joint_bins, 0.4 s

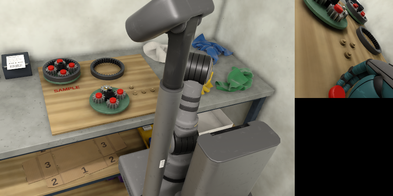R joints 8 4 -31 125 49 54 -107, 383 -117 25, 0 0 -100, 78 62 0, 21, tips 13 23 104, 20 57 105, 5 56 105. Torso joints 447. Base. Camera -464 419 814, 69 -35 -63, -38 -92 10

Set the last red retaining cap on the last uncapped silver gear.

121 104 134 119 102 134 172 19 128 128 128 128 128 128 128 128 128 128 128 128 128
